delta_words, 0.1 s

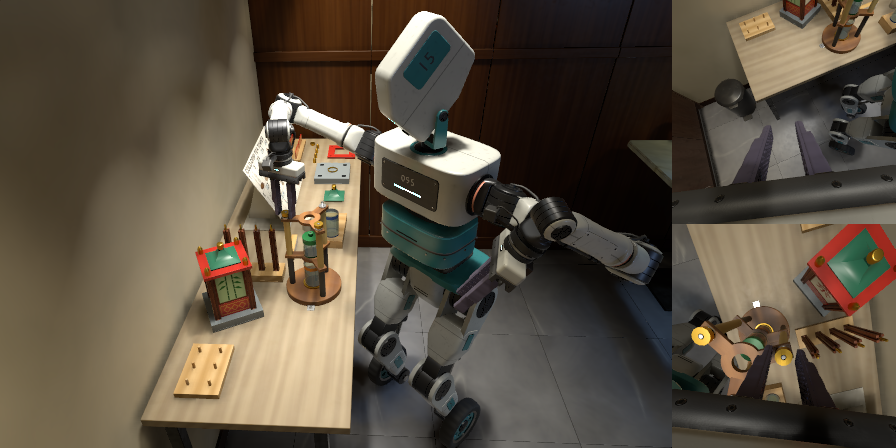R -175 761 1197, -1 100 -1, -89 -1 45, 36. L 246 692 733, -47 87 16, 32 0 95, 36. Base. Camera 1060, -2 56 83, 100 3 0

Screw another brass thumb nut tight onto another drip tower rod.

R right 0 ccw 2 L right 0 B500500500
